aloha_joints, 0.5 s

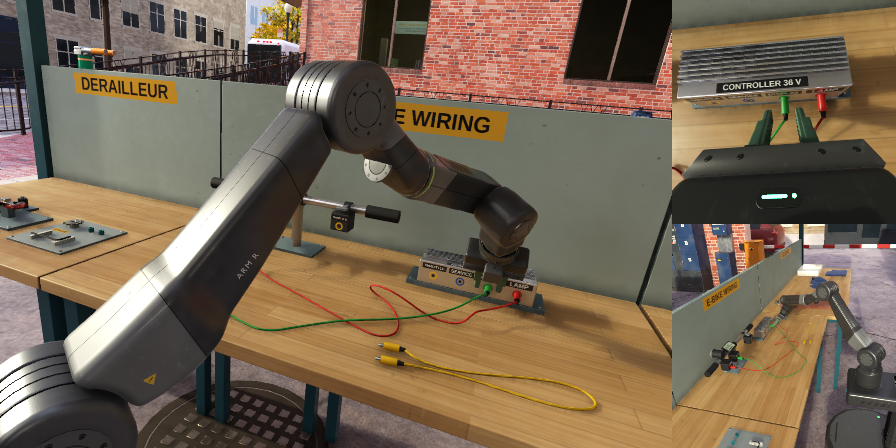R joints 30 52 51 25 46 -42, 723 -370 860, 60 0 -80, 0 -100 0, 32. Torso joints 312. Base. Camera -145 -336 1208, 90 33 -30, 37 -93 9
[0.519, 0.906, 0.896, 0.433, 0.805, -0.740, 0.29, 0.312, 0.000, 0.000, 0.000]

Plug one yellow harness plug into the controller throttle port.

[0.602, 0.824, 0.959, 0.603, 1.012, -1.152, 0.29, 0.312, 0.000, 0.000, 0.000]
